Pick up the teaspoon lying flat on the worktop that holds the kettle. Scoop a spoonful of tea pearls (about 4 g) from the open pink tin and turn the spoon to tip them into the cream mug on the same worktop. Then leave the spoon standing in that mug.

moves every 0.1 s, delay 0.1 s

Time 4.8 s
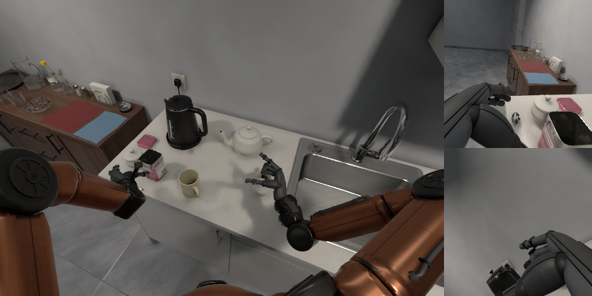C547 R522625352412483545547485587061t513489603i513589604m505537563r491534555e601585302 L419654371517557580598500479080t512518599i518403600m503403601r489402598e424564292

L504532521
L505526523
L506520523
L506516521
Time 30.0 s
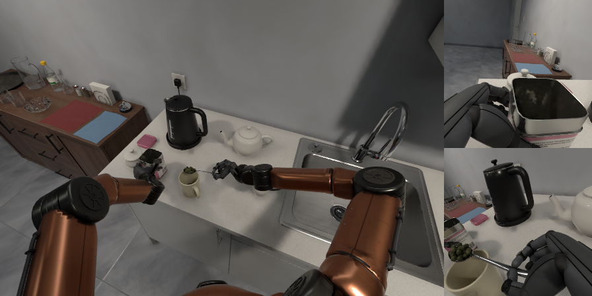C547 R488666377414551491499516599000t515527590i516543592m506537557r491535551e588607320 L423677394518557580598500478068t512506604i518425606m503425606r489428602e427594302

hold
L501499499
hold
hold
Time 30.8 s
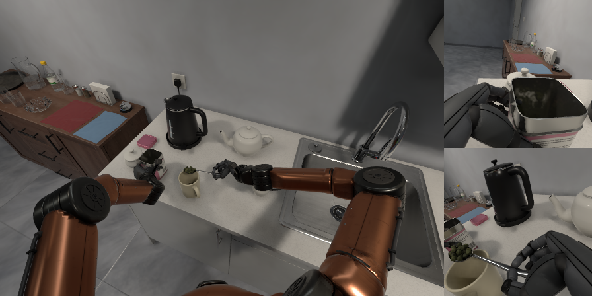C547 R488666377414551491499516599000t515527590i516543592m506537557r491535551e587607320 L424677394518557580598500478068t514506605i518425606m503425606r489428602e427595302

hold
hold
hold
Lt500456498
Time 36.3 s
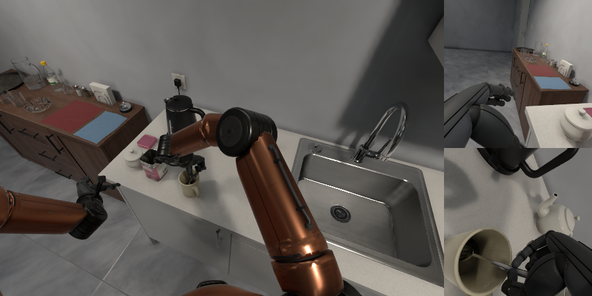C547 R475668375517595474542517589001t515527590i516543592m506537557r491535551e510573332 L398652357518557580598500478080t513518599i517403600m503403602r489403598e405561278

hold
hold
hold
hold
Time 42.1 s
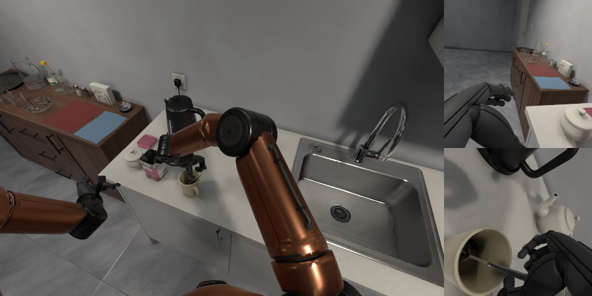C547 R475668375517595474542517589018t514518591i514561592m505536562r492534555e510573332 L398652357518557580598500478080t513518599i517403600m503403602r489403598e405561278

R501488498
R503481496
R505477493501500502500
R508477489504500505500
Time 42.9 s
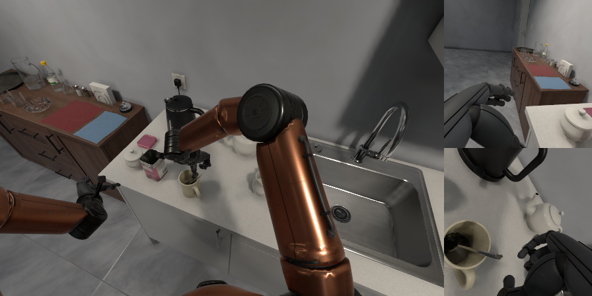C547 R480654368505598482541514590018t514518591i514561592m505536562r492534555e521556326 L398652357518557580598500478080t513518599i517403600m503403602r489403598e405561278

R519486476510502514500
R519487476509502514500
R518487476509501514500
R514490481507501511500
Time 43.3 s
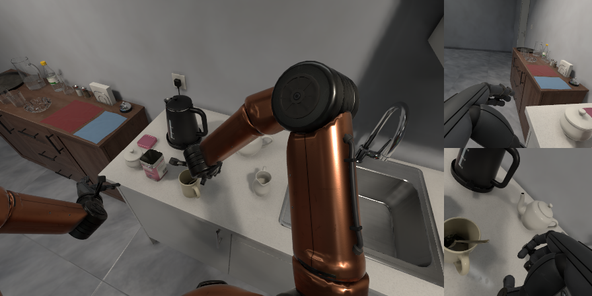C547 R487648359483599497540510591018t514518591i514561592m505536562r492534555e533543317 L398652357518557580598500478080t513518599i517403600m503403602r489403598e405561278

R509494488504501507500
R504497494502501504500
R501498498
hold
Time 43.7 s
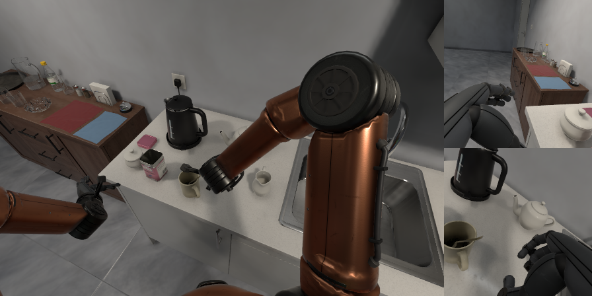C547 R491645353471596504540508591018t514518591i514561592m505536562r492534555e539539313 L398652357518557580598500478080t513518599i517403600m503403602r489403598e405561278

hold
hold
hold
hold
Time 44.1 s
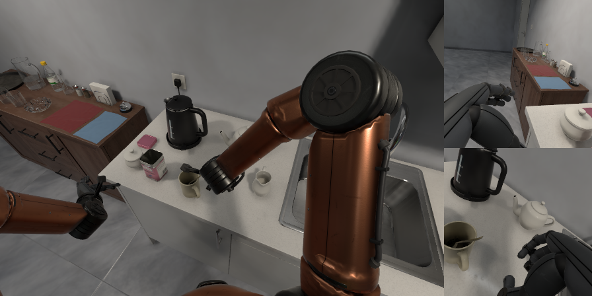C547 R491645353471596504540508591018t514518591i514561592m505536562r492534555e539538312 L398652357518557580598500478080t513518599i517403600m503403602r489403598e405561278

hold
hold
hold
hold
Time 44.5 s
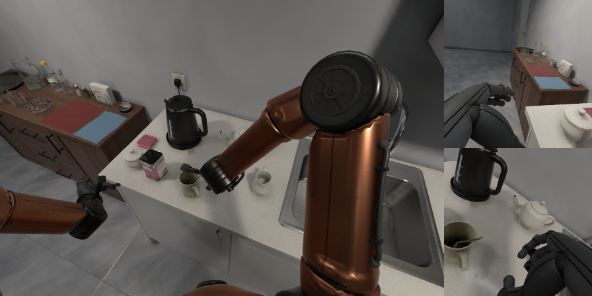C547 R491645353471596504540508591018t514518591i514561592m505536562r492534555e539539312 L398652357518557580598500478080t513518599i517403600m503403602r489403598e405561278

done
